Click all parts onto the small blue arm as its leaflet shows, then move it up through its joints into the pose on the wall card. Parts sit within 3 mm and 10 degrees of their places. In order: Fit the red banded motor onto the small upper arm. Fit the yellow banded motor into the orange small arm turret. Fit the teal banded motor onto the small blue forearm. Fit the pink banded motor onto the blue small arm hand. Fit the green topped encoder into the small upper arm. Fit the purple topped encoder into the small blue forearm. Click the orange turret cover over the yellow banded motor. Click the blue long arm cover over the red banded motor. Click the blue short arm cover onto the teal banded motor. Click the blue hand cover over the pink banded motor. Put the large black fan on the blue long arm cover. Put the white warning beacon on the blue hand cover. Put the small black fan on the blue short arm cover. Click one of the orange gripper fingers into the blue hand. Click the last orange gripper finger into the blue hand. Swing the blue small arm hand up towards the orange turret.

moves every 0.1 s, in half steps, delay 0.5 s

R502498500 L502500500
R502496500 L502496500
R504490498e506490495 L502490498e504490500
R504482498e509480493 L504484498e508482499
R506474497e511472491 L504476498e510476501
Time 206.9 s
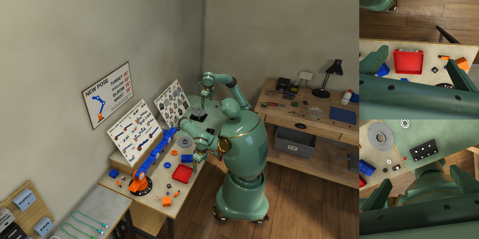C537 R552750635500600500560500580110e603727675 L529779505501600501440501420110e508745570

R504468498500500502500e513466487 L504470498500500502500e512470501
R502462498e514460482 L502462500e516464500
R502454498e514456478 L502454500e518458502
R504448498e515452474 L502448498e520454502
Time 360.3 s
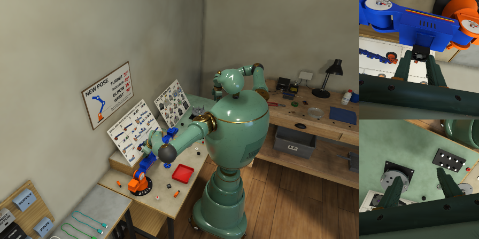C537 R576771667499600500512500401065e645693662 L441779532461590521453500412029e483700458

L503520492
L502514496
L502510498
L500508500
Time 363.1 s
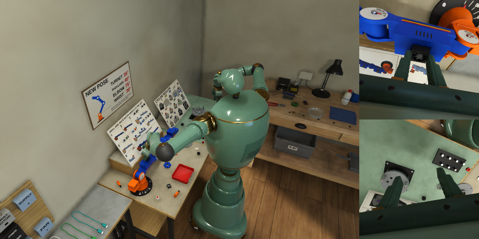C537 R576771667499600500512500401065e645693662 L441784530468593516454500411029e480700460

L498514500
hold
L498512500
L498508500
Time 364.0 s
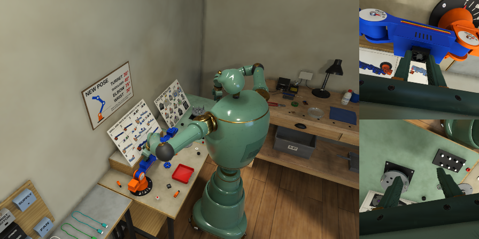C537 R577771667499600500512500401065e645693662 L441785530468593516455500411029e479700461

hold
hold
hold
L498496500
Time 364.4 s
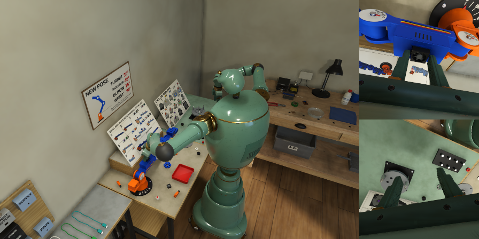C537 R576771667499600500512500401065e645693662 L441786530468593516454500411046e479701461

L494484499e507504493
L491468493
L493460471498502498500
L500464442495504494500
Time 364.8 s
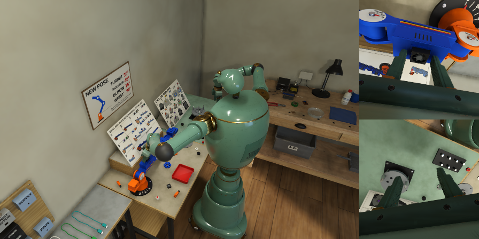C537 R576771667499600500512500401065e645693662 L441786530468593516454500411046e479701461

L516476412493508491500
L534492392491510489500e582468457
L550510388491512487500e582474463
L559528397491512487500e571480472
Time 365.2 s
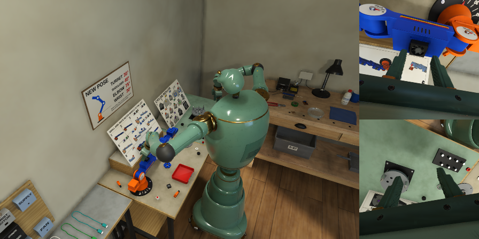C537 R576771667499600500512500401065e645693662 L440780527469594516454500411046e483699458

L563554415490510485500e546492483
L565578432490512485500e519510492
L550598444490512485500e486526502
L533606450490512485500e463536508
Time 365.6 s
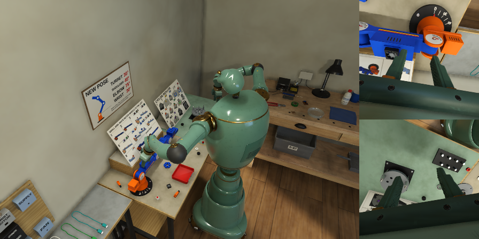C537 R576771667499600500512500401065e645693662 L446778506477597512447498415046e499693449

L523606455490512485500e451540513
L520598462491512487500e446542520
L515576470493508489500e456536519
L510550479495506492500
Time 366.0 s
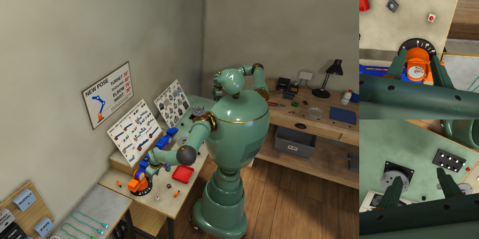C537 R577771667499600500512500401065e645693662 L458794490488599507440498420046e504694447

L505524489
L502506496
hold
hold
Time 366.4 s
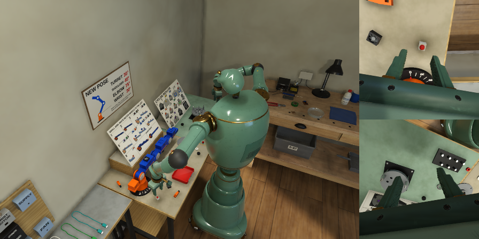C537 R576771667499600500512500401065e645693662 L462816482498600501434500425046e494703450

L489510507500496500490
L481520512500494500500e460510525
L483526510498496500500e455506529
L492526503e459504529
L498524500500498500500e468504524
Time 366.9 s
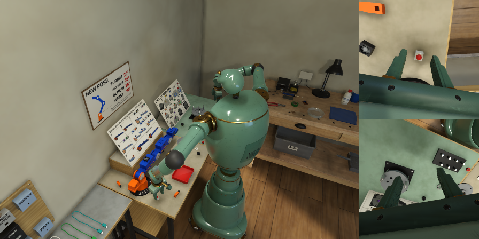C537 R576771667499600500512500401065e645693662 L463819480500600500433500426046e492704451

L502520498e474504521
L502512500
hold
hold
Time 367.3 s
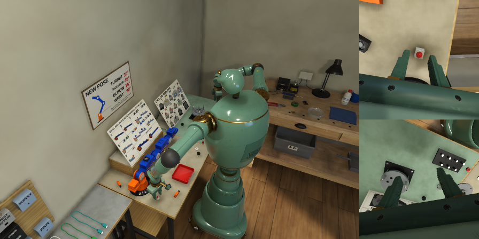C537 R576771667499600500512500401065e645693662 L460824482500600499435499424036e483706457

hold
L500498500500502500464
hold
L500500500500500500500
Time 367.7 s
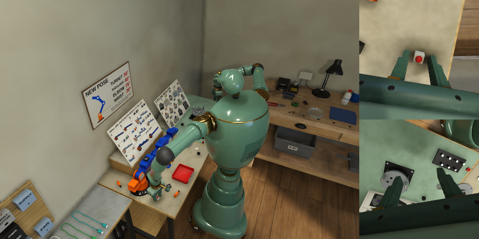C537 R576771667499600500512500401065e645693662 L460827482500600500436500424036e480706460

hold
hold
hold
L500490500
L500472500e509478493
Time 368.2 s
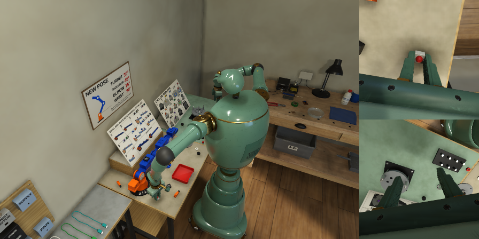C537 R576771667499600500512500401065e645693662 L460827482500600500435500424017e480706460

L503454508e517468488
L506442519e528466481
L508430539500510500500e532466480
L511414559502524500500e530464485
L504404572502532500500e525466489
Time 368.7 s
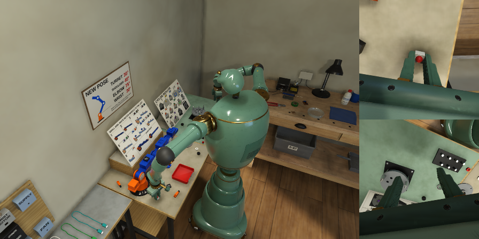C537 R576771667499600500512500401065e645693662 L460824482500600500435500424017e481704459

L494402575500536500500e514474496
L478404577500536498500e497482506
L464408578500536498500e481492514
L462418589500534500500e466506522
